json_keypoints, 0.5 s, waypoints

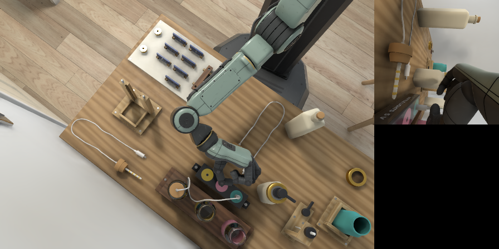R 598 62 89, 67 52 -53, -50 84 19, 13, tips 22 34 129, 23 79 130, 8 52 89, -13 48 80. Camera 669 -71 1032, -17 -9 -98, -46 89 0
{"arm": {"points": [517.6, -0.2, 152.3, 606.2, 48.4, 85.7, 589.9, 76.0, 92.1], "thumb": [22.5, 33.9, 128.7], "index": [23.4, 79.1, 130.3], "middle": [7.6, 52.2, 89.3], "ring": [-13.4, 48.5, 79.9]}}

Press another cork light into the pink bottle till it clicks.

{"arm": {"points": [463.8, 21.4, 189.5, 544.7, 21.5, 99.3, 541.8, 54.4, 102.8], "thumb": [22.4, 33.4, 128.5], "index": [23.4, 79.0, 130.3], "middle": [7.4, 52.4, 89.6], "ring": [-13.4, 48.5, 80.0]}}
